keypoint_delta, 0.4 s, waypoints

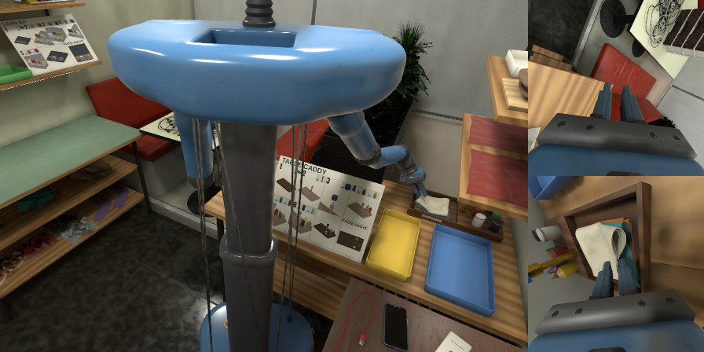R 741 855 1137, 54 79 -30, -69 61 38, 14. L -210 616 1329, 8 79 61, 10 -62 78, 20. Base. Camera 915, 1 56 83, 100 -2 0

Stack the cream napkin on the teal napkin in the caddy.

R494474511497505501488507505 L500500500 B500500500
